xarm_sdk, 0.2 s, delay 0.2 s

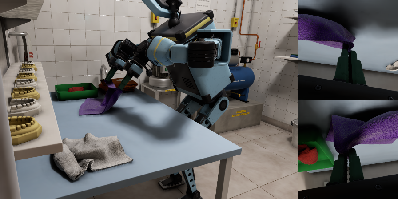R 515 -46 884, 58 4 -81, -8 100 -1, 6. L 515 154 885, 59 -9 -81, 16 99 1, 2. Base. Camera 885 1126 1129, -45 -85 -28, -89 46 3
right.set_servo_cartesian([515.5, -46.5, 883.8, -179.2, 35.4, -175.0])
right.set_gripper_position(43)
left.set_servo_cartesian([514.7, 154.3, 884.6, 179.5, 36.3, 170.6])
left.set_gripper_position(19)
base.move(0.0, 0.0, 0.0)

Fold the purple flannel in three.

right.set_servo_cartesian([476.3, -46.3, 848.4, -179.1, 32.9, -174.9])
right.set_gripper_position(56)
left.set_servo_cartesian([476.1, 154.1, 849.2, 179.8, 33.9, 171.5])
left.set_gripper_position(7)
base.move(0.0, -0.2, 0.0)
